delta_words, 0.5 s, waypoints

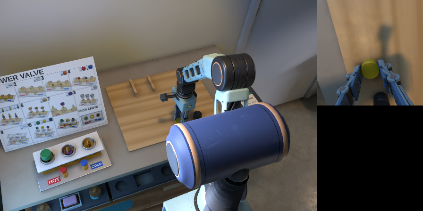R 148 1150 813, 0 100 0, -42 0 91, 35. Base. Camera 1193, 4 79 61, 100 -5 0

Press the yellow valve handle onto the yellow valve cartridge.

R left 21 up 34 near 9 close 10 B500500500
